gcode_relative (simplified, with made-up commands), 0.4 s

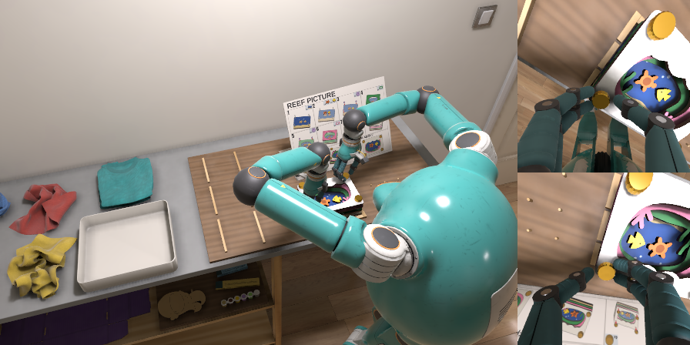R 381 -156 101, -1 1 -100, 18 98 0, 27, tips 0 -22 146, 12 21 146, -12 22 147. L 368 40 101, 0 -1 -100, 6 -100 1, 26, tips 0 22 146, 12 -21 147, -12 -22 146. Base. Camera -181 785 1174, 52 -48 -71, -70 -71 -4

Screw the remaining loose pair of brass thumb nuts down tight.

T1 G91 G1 X2.6 Y0.7 Z-0.5 A0.5 B-0.5 C50.7 S26.8
T2 G91 G1 X1.8 Y2.5 Z-0.2 A0.1 B0.1 C50.9 S26.0
